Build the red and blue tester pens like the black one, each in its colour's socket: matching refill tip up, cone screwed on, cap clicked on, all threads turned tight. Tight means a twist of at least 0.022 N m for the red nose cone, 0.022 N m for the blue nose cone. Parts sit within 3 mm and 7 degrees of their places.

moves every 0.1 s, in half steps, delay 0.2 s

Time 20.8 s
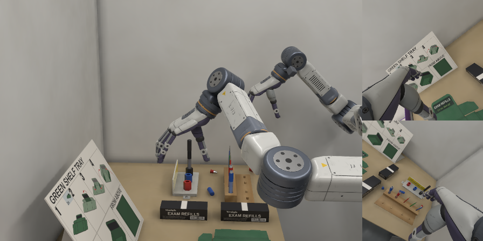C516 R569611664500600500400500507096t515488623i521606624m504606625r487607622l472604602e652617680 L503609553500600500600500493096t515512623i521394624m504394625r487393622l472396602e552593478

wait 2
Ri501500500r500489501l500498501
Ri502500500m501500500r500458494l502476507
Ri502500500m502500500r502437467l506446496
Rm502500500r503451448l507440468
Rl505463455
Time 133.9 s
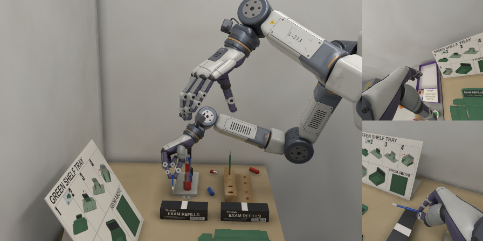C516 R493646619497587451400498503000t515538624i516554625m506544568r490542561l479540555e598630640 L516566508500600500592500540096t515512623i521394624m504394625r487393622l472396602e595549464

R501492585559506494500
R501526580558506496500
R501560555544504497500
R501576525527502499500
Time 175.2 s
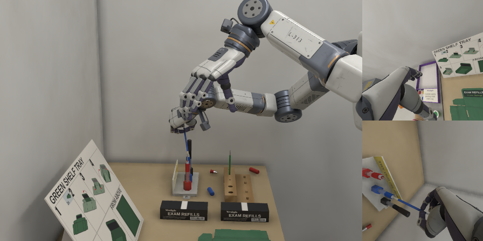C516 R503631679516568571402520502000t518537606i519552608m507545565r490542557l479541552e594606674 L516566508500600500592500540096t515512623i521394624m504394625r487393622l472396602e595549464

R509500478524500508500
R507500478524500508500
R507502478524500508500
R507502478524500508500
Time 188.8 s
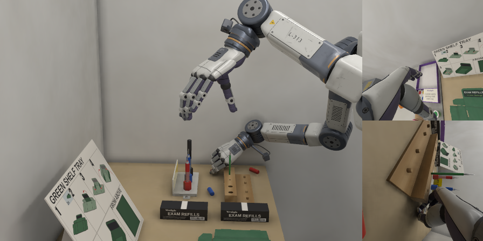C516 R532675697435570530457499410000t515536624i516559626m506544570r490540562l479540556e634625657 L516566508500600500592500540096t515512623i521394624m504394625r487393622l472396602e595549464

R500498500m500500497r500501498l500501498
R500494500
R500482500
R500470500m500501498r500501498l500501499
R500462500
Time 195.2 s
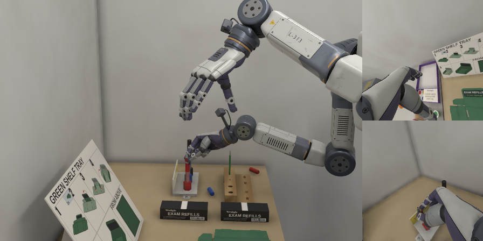C516 R507646653432566468457500590001t515536625i516559626m507545565r490542557l478541553e629637628 L516566508500600500592500540096t515512623i521394624m504394625r487393622l472396602e595549464

R501502496500528500500e489506464
R501502496500524500500e490504472
R499502498500518500500e492502484
hold
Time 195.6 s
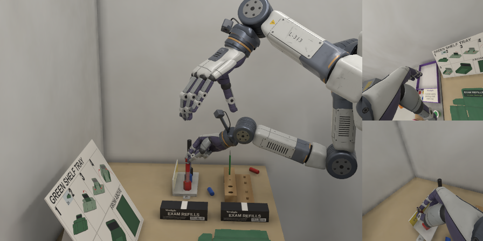C516 R508647652427565478472500596001t516536625i516559626m507545565r490542557l478541553e629638623 L516566508500600500592500540096t515512623i521394624m504394625r487393622l472396602e595549464

hold
hold
hold
Rt500505498i501494498
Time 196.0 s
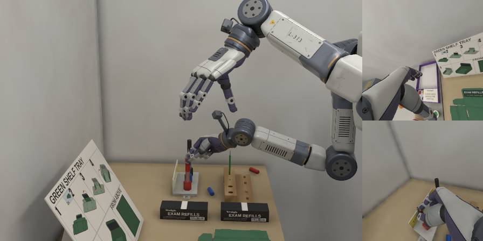C516 R507647652426565484479500598001t516536625i516559626m507545565r490542557l478541553e628638620 L516566508500600500592500540096t515512623i521394624m504394625r487393622l472396602e595549464

Rt500502499i500498499
Rt500499500i500501500
Rt500497500i499503500
Rt500495500i499505500
R500500500t500491500i500509500m500500502r500498503l500500502
Rt500493500i500507500m500499507r500498504l501497503
Rt500496500i500503500r501497504l501498504
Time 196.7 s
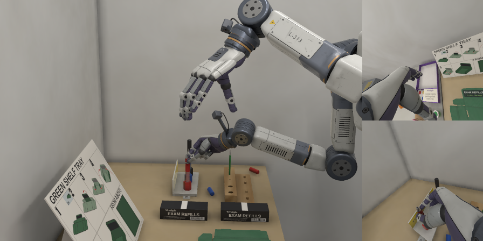C516 R507647652426565484479500598006t515533624i515561626m507545565r490542557l478541553e628638621 L516566508500600500592500540096t515512623i521394624m504394625r487393622l472396602e595549464

Rm500501504r501498503l500500503
Rm500500502r500500502l500500503
Rm500500502r500500502
hold
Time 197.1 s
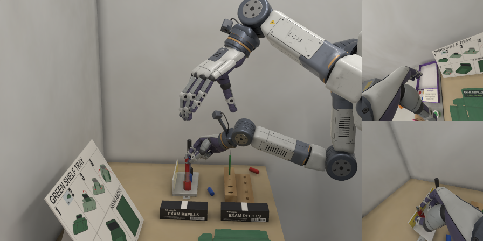C516 R508647652426565484479500598015t515526624i515568626m507544571r490539562l478540557e628638621 L516566508500600500592500540096t515512623i521394624m504394625r487393622l472396602e595549464

Rm499500502r500500502l501500501
hold
Rr500501501
Rr500501501
R500496500
R500488500501500497500e499498520
R498470501503498497500e494496543
R498452501504494494500e490492567
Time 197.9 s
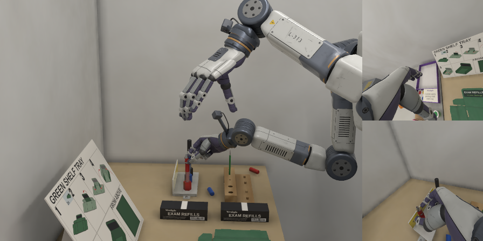C516 R508647652426565484479500598015t515526624i515568626m506544574r490540566l479539559e628638621 L516566508500600500592500540096t515512623i521394624m504394625r487393622l472396602e595549464

R503432497507490489500e483484589
R509414488510484481500e470478594
R527414469516478473500t500501500i500499500e468476582
R547430443523468464500e472478565
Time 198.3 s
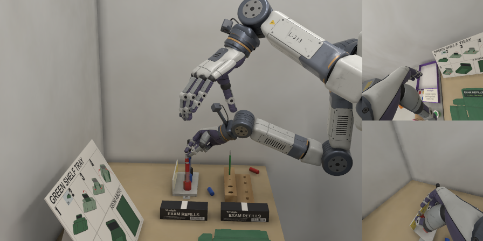C516 R508639652429568484476498597015t515526624i515568626m506544574r490540566l479539559e626637631 L516566508500600500592500540096t515512623i521394624m504394625r487393622l472396602e595549464

R567458419528462458500t500503499i500496499e480480552
R575478407530460453500t500508498i500492498m500500497r500500498l500500498e478484544
R579494406530460453500t500501500i500499500m501500500r499500500l500499500e472484535
R579504406530460453500m500500501r500500501l500500501e464486525
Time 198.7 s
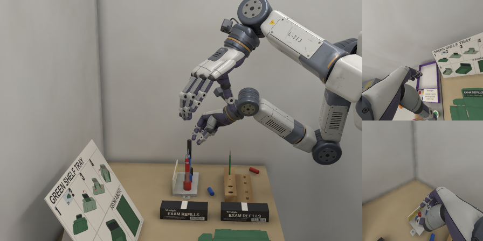C516 R516626643448583483458492591013t515527624i515566625m506544574r490540566l479539559e621632644 L516566508500600500592500540096t515512623i521394624m504394625r487393622l472396602e595549464

R571526413527462456500m500500502r500500501e473490518
R560556425524466460500
R541588449518474468500
R520610474512482479500
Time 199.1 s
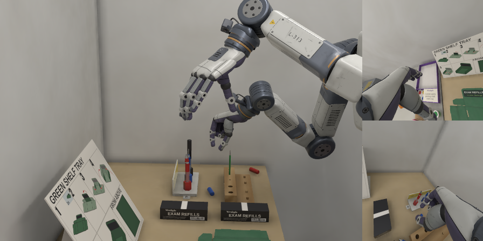C516 R531627626477597491435492575011t515529624i516565625m506544574r490540566l479539560e616630650 L516566508500600500592500540096t515512623i521394624m504394625r487393622l472396602e595549464

R506618492506488487500e548496508
R499618498504492492500e541496509
R500604500504494494500e530496506
R500586500502496495500
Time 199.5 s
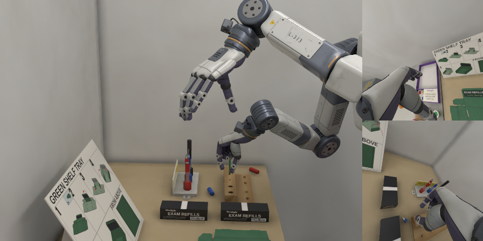C516 R537645620494600499424496565011t515528624i516565625m506544574r490540566l479539560e621629651 L516566508500600500592500540096t515512623i521394624m504394625r487393622l472396602e595549464

R499564498502496495500
R499544498
R500524500
hold
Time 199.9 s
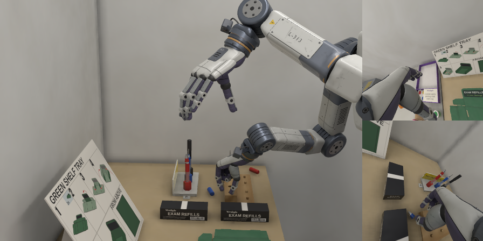C516 R537663620498600501422498563011t515528624i516565625m506544574r490540566l479539560e625629651 L516566508500600500592500540096t515512623i521394624m504394625r487393622l472396602e595549464

R500502500
hold
hold
hold
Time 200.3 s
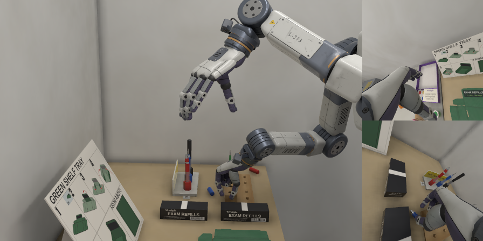C516 R537666620499600501422498562011t515528624i516565625m506544574r490540566l479539560e626629651 L516566508500600500592500540096t515512623i521394624m504394625r487393622l472396602e595549464

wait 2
R500504500
R500512500
R500524500500498500500
R500532500
R500536500
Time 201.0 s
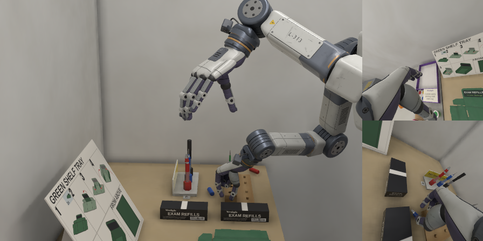C516 R537667620498600501422498562011t515528624i516565625m506544574r490540566l479539560e626629651 L516566508500600500592500540096t515512623i521394624m504394625r487393622l472396602e595549464

R500534500
R500526500
R500518500
hold
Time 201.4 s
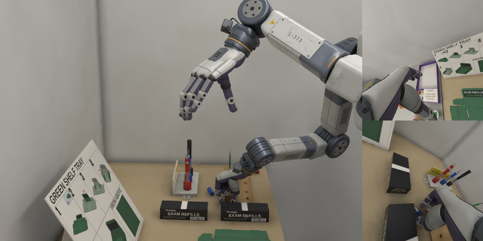C516 R537673620499600501421498562011t515528624i516565625m506544574r490540566l479539560e628630650 L516566508500600500592500540096t515512623i521394624m504394625r487393622l472396602e595549464

hold
hold
Rt500505500i500495500
hold
Rt500505500i500495500
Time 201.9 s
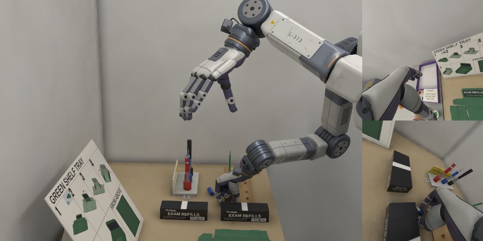C516 R537675620498600501421498562011t515528624i516565625m506544574r490540566l479539560e628630650 L516566508500600500592500540096t515512623i521394624m504394625r487393622l472396602e595549464

Rt499504500i500495500
Rt499504500i500495500
Rt500502500i500498500
Rt501504498i501495498m500500499l500500499
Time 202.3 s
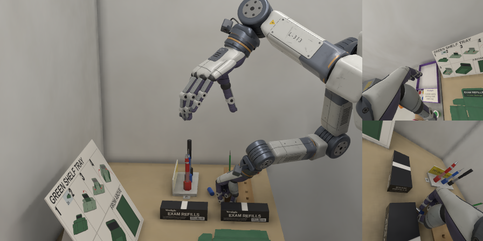C516 R537675620498600501421498562003t515534625i516559626m506544574r490540566l479539560e628630650 L516566508500600500592500540096t515512623i521394624m504394625r487393622l472396602e595549464

Rt501507498i501492497m500500497r500500497l500500497
hold
Rt501508498m500500497r500500497l501500497
Rm500500497r500500497l501501498
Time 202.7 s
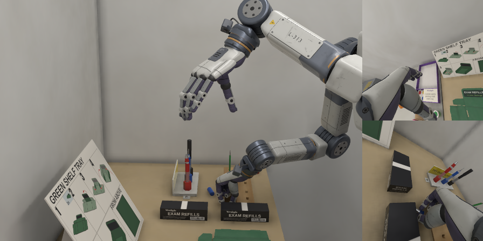C516 R537675620498600501421498562001t515534624i516557625m506544572r490540564l479539558e628630650 L516566508500600500592500540096t515512623i521394624m504394625r487393622l472396602e595549464

Rm500500497r500500497l501501498
Rm500500497r500500497l500500498
hold
R498496501m500500497r500501498l500500498
R500490500e494496508
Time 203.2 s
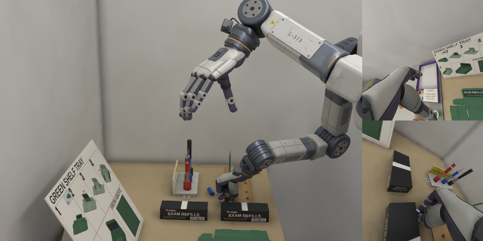C516 R537675620498600501421498562001t515535624i516557625m506544568r490540560l479540555e628630650 L516566508500600500592500540096t515512623i521394624m504394625r487393622l472396602e595549464

R500476500
R500466500m500500498r499501499l500501499
R498458501
R500460500
